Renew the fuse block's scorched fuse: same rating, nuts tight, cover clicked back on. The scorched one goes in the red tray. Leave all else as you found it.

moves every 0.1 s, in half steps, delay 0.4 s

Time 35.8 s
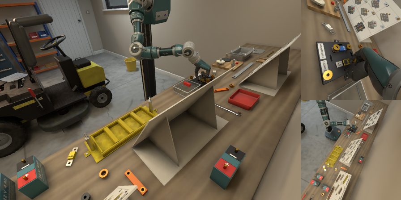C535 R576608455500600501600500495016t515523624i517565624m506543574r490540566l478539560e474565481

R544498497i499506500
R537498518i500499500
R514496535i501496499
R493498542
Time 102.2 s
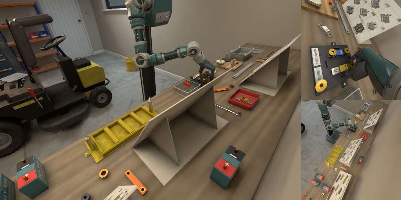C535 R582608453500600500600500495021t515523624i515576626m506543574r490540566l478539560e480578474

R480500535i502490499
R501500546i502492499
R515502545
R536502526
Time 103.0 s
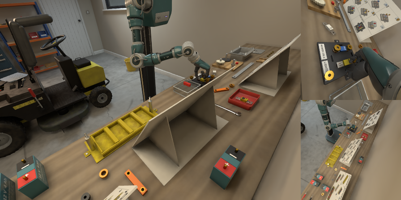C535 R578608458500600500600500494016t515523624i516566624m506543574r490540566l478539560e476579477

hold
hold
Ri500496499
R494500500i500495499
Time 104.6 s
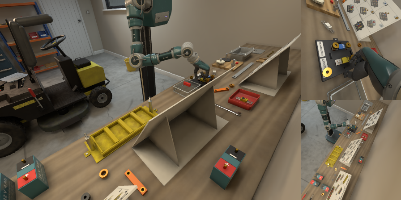C535 R576608456500600500600500494016t515523624i515565625m506543574r490540566l478539560e474579476

R492500465
R482500467
R467500478i499496499
R456500493i499493499
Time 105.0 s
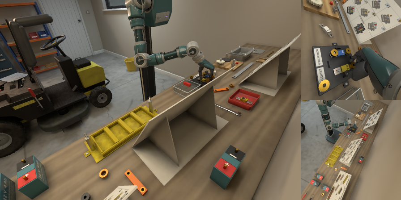C535 R583609456500600500600500495019t515523624i515571626m506543574r490540566l478539560e480578475

R461500514i500490499e467504514
R476500531i502488499
R497500546i502489499
R513502549
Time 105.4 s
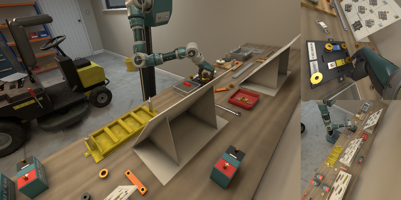C535 R579609450500600500600499494023t515523624i514580626m506543574r490540566l478539560e478577472

R532500532
R547502511i500502500
R537502488i500504501
R514500471i499505501
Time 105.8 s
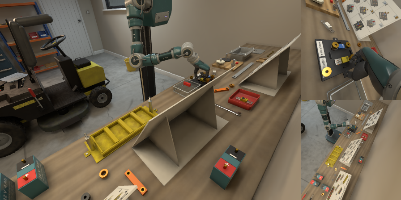C535 R576608456501600500600499494016t515523624i515566625m506543574r490540566l478539560e474579477

R492498463
R480498463i499502500
R467500476
R454500493i500493499
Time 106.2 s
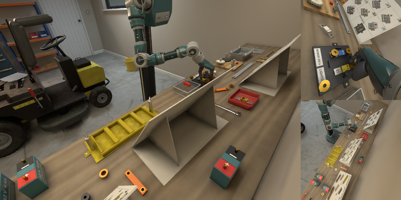C535 R583609456500600500600500495017t515523624i516568625m506543574r490540566l478539560e480578476

R459500514i500490499
R474502530i502487499
R497500544i502491499
R513500549i501496499
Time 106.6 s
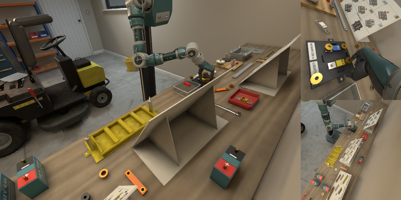C535 R578609450501600499600499494023t515523624i513580626m506543574r490540566l478539560e476577473

R526500536i500501500
R533502524i500504501
R525502514i499505501
Ri499505501
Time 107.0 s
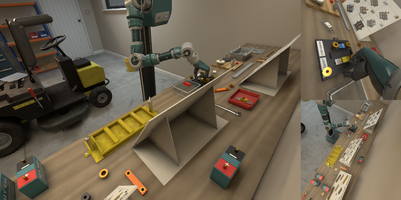C535 R575609455501600499600499494016t515523624i515565624m506543574r490540566l478539560e473578475

hold
Ri500501500
R500498502
R500498494
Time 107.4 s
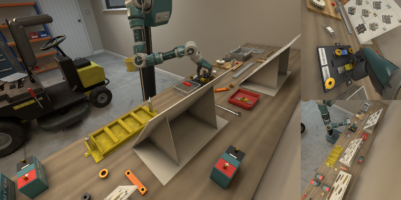C535 R580609460500600500600500494018t515523624i515570625m506543574r490540566l478539560e478579477

R501498484
R499500478
R499500480
R497498478i499500500
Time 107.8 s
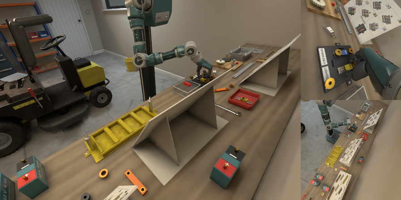C535 R580609459500600500600500495019t515523624i515571625m506543574r490540566l478539560e478579478

R498500472
R498500474
R495500476
hold
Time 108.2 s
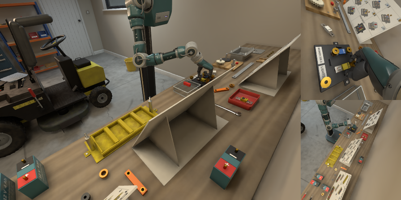C535 R581609457500600500600500495019t515523624i517571625m506543574r490540566l478539560e478578476

hold
Ri496500500
Ri495499500
hold
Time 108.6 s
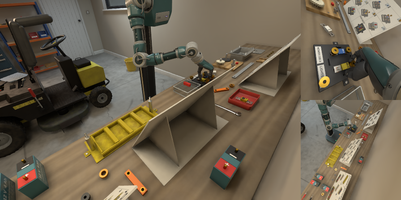C535 R581609456500600501600500497019t515523624i518571626m506543574r490540566l478539560e479578474

R495500484i495495499
R498498502i495493498
R497492514i495492498
R493478514i496492498
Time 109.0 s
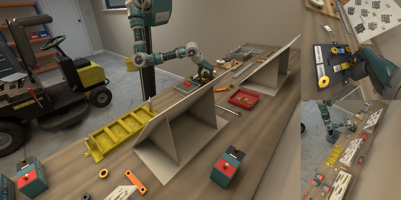C535 R581609456501600501600499497021t515523624i517576627m506543574r490540566l478539560e479578474

R483468513i498492498
R460478528i498492499
R441494545i499497500e446510529
R435504552i500502500
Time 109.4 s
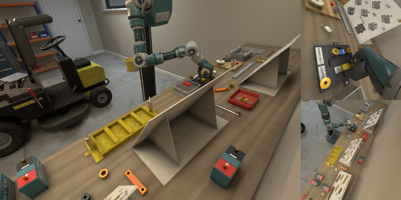C535 R581607457500600500600500495020t515523624i514573626m506543574r490540566l478539560e479578475

R443506547i500503500
R456506535
R470504524
R485502513
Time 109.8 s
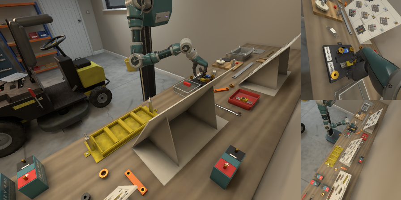C535 R572605463501600500600499494017t515523624i515568625m506543574r490540566l478539560e472579478

hold
hold
hold
hold
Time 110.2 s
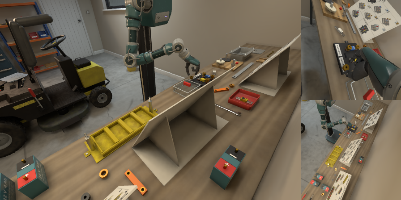C535 R563606469500600500600500494018t515523624i515570625m506543574r490540566l478539560e461580484

R498508500
R498518498
R498526500
R500528502
R500518502
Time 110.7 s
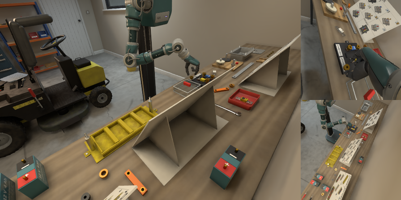C535 R563606469500600500600500494018t515523624i515570625m506543574r490540566l478539560e461580484

R500506502
hold
hold
Rt500505500i500496500
